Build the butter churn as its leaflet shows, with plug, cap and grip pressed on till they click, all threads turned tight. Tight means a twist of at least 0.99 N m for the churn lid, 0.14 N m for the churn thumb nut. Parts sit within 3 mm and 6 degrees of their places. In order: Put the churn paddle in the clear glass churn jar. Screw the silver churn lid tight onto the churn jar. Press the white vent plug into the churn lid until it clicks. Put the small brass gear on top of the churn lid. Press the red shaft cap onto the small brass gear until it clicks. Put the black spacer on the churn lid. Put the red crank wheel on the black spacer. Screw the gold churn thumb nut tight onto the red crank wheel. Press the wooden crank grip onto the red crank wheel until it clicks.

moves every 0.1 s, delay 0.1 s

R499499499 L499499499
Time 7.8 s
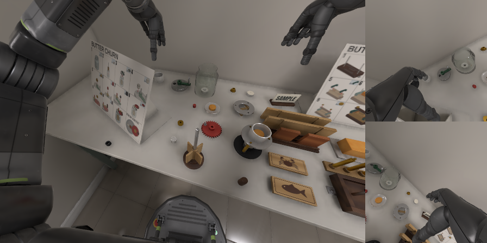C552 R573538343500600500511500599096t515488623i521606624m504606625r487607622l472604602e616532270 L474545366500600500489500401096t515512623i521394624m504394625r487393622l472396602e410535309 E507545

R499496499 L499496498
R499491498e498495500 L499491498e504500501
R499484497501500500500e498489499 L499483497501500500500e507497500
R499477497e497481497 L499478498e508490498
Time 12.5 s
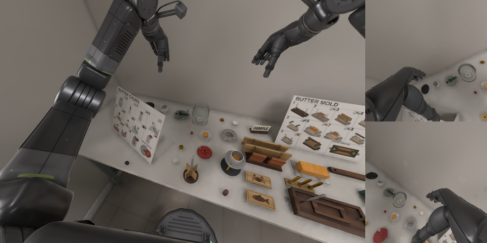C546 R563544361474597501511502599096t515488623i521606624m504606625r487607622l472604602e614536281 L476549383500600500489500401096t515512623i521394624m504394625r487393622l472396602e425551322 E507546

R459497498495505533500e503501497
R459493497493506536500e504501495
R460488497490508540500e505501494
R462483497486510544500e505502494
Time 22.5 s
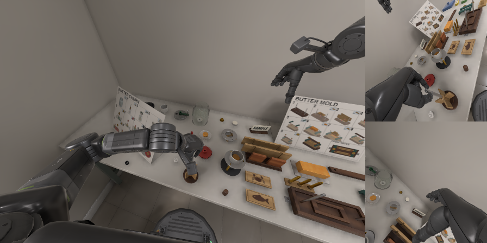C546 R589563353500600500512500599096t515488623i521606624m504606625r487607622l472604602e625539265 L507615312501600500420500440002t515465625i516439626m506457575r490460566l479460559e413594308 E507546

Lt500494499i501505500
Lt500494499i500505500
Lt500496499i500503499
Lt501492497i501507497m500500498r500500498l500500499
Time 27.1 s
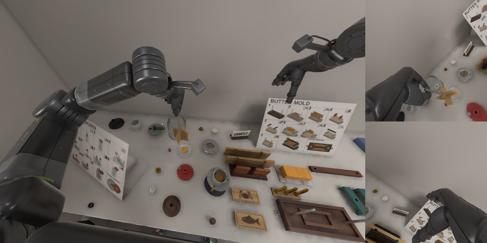C546 R588562352500600500512500599096t515488623i521606624m504606625r487607622l472604602e625539264 L491577338499600500468500405000t515461624i516444625m506455563r490457556l478458551e409559317 E507546

hold
hold
hold
Lt503488496
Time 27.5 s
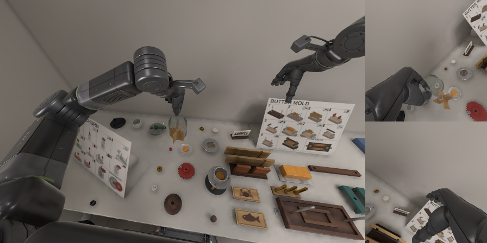C546 R589563353500600500512500599096t515488623i521606624m504606625r487607622l472604602e625539265 L491577340500600500468500405000t515461624i516444625m506455563r490457556l478458551e410559318 E507546

hold
hold
hold
L498497508
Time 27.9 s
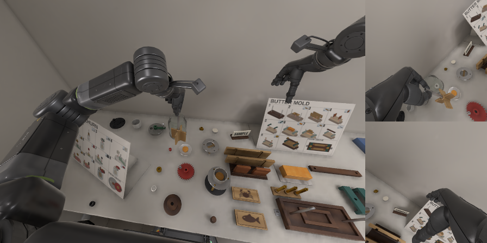C546 R589562353500600500512500599096t515488623i521606624m504606625r487607622l472604602e625539265 L491577339500600500468500405000t515461624i516444625m506455563r490457556l478458551e410559318 E507546

L497496517
L495494526500501500500
L494492532
L493490540
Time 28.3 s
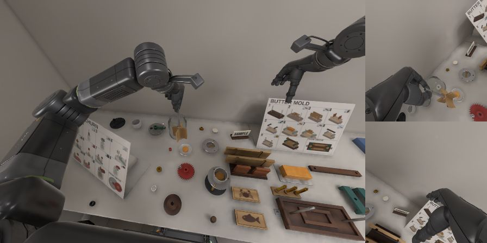C546 R589562353500600500512500599096t515488623i521606624m504606625r487607622l472604602e625539265 L491576345499600500468500405000t516461624i516444625m506455563r490457556l478458551e410559318 E507546

L492489546
L492489548500501499500
L492490549
L492492544501501500500
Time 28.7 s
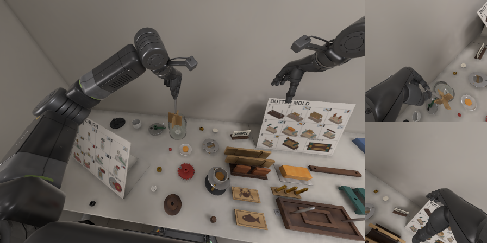C546 R589562353500600500512500599096t515488623i521606624m504606625r487607622l472604602e625539265 L488573363500600499467499406000t516461624i516444625m506455563r490457556l478458551e411557318 E507546

L493494538501501500500
L494497530
L496500523
L497501515e503496501
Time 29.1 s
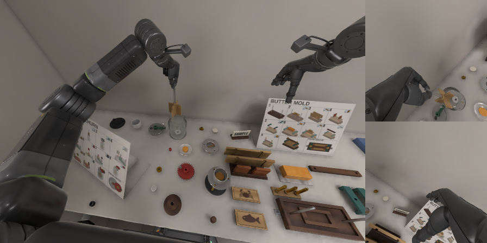C546 R589562353500600500512500599096t515488623i521606624m504606625r487607622l472604602e625539265 L485571380500600499465499406000t516461624i516444625m506455563r490457556l478458551e416556320 E507546

L498501509e501498500
hold
L499499500
hold
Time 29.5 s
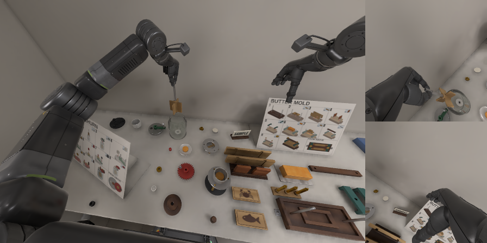C546 R589562353500600500512500599096t515488623i521606624m504606625r487607622l472604602e625539265 L485571384500600500465500406000t516461624i516444625m506455563r490457556l478458551e416555320 E507546

hold
hold
L502503494
L505508489
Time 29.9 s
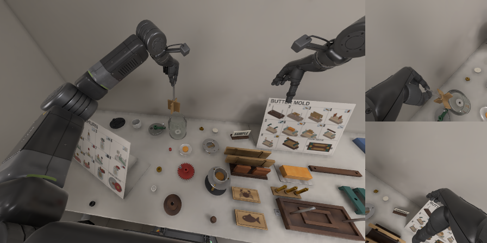C546 R589562353500600500512500599096t515488623i521606624m504606625r487607622l472604602e625539265 L485572384500600500466500406000t516461624i516444625m506455563r490457556l478458551e416555320 E507546

L505515489
L503519493
L500522496
L499524498
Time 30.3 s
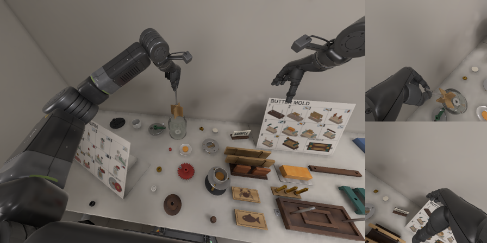C546 R589562353500600500512500599096t515488623i521606624m504606625r487607622l472604602e625539265 L487577381500600500466500406000t516461624i516444625m506455563r490457556l478458551e415558320 E507546

L499527499
L499531499
L499534499
L499536499
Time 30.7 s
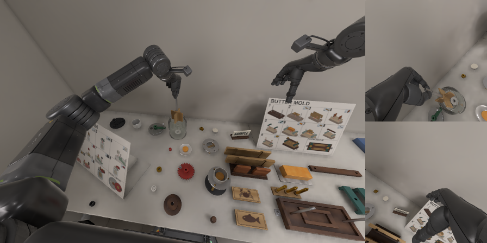C546 R589562353500600500512500599096t515488623i521606624m504606625r487607622l472604602e625539265 L487590380500600500466500406000t516461624i516444625m506455563r490457556l478458551e414567318 E507546

L499537499e496517495
L499537499e496515495
L499530499
L499521499
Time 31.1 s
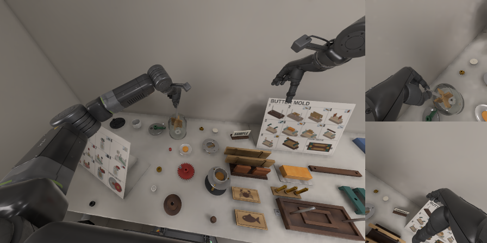C546 R589562353500600500512500599096t515488623i521606624m504606625r487607622l472604602e625539265 L487605380500600500466500406000t516461624i516444625m506455563r490457556l478458551e412573316 E507546

L499510499
hold
hold
Lt501488496i502512496
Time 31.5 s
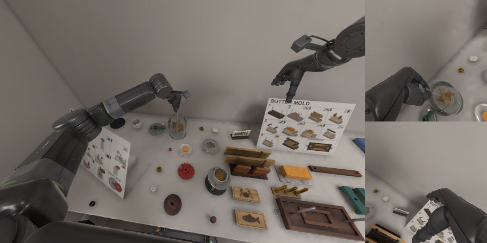C546 R589562353500600500512500599096t515488623i521606624m504606625r487607622l472604602e625539265 L487610381500600500466500406000t516461624i516444625m506455563r490457556l478458551e412574316 E507546

hold
L499500499
L499502499
L499504499
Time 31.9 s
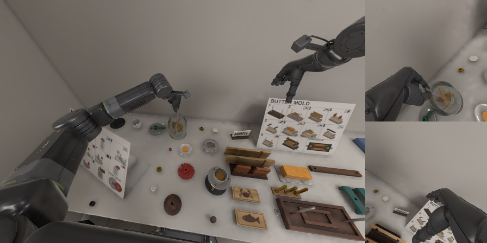C546 R589562353500600500512500599096t515488623i521606624m504606625r487607622l472604602e625539265 L487610381500600500466500406000t515461624i517444625m506455563r490457556l478458551e412575316 E507546

L499504499
L499504499
L499505499
L499505499
